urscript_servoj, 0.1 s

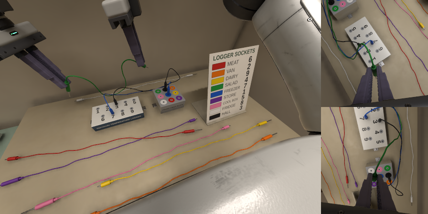R joints 119 5 -101 55 -67 109 -24, 519 -86 1113, -4 -19 -98, 95 -31 2, 12. L joints 106 29 -92 55 -64 101 -84, 558 191 1061, -12 -28 -95, -91 41 -1, 12. Torso joints 337. Base. Camera 143 -26 1302, 61 -22 -76, -34 -94 0
servoj([2.0695, 0.0882, -1.7647, 0.9543, -1.1768, 1.9105, -0.4169]) # right
rq_move(232) # right
servoj([1.8529, 0.5147, -1.6086, 0.9659, -1.1090, 1.7657, -1.4689]) # left
rq_move(232) # left
set_torso([0.337])
set_base([0.000, 0.000, 0.0000])

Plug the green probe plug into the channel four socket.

servoj([2.0747, 0.1414, -1.6953, 1.1132, -1.1063, 1.7358, -0.0256]) # right
rq_move(255) # right
servoj([1.7919, 0.5417, -1.5745, 1.0172, -1.0284, 1.7257, -1.4425]) # left
rq_move(255) # left
set_torso([0.338])
set_base([0.000, 0.000, 0.0004])
